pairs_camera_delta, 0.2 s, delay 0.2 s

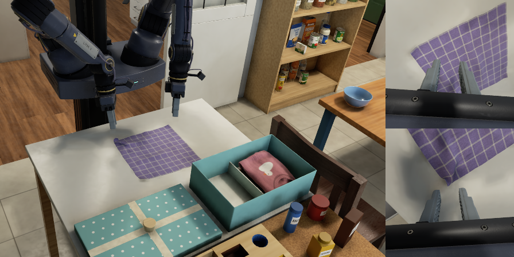R -292 -18 1460, 10 91 40, 12 39 -91, 29. L -67 -63 1504, -10 94 34, 12 35 -93, 29. Base. Camera 945, 10 -81 -58

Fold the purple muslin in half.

R: position x=-2 y=+3 z=-6 rotation rx=+2.3 ry=+10.1 rz=+8.0 grip=+6 | L: position x=+2 y=+32 z=-56 rotation rx=+1.4 ry=+11.1 rz=+6.1 grip=+3
